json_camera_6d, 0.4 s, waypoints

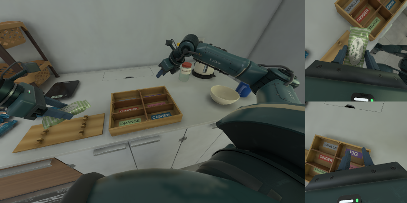R 47 -150 561, -42 29 86, 74 -44 51, 34. L -308 34 361, 37 39 84, 68 50 -53, 52. Base. Head -30 42. Camera 1347, 0 -74 -67
{"right": {"position": [0.047, -0.150, 0.561], "rotation": [-0.528, -0.849, 0.024, 0.738, -0.444, 0.509], "gripper": 0.034}, "left": {"position": [-0.308, 0.034, 0.361], "rotation": [0.630, -0.772, 0.086, 0.684, 0.500, -0.531], "gripper": 0.052}, "base": [0.000, 0.000, 0.000], "head": [-0.524, 0.733]}

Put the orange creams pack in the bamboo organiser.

{"right": {"position": [0.056, -0.162, 0.564], "rotation": [-0.556, -0.831, 0.004, 0.703, -0.467, 0.536], "gripper": 0.037}, "left": {"position": [-0.210, 0.029, 0.398], "rotation": [0.786, -0.615, -0.059, 0.428, 0.611, -0.666], "gripper": 0.051}, "base": [0.000, 0.000, 0.000], "head": [-0.524, 0.733]}
